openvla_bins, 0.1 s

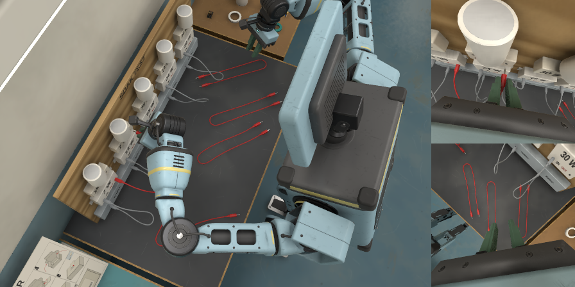R 130 -330 1374, -25 49 83, -55 -78 30, 24. L -241 -32 1273, -54 7 84, 40 -85 33, 11. Base. Camera 1446, 1 -36 -93

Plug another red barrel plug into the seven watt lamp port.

128 128 128 128 128 128 56 126 127 128 128 128 128 0 128 128 128
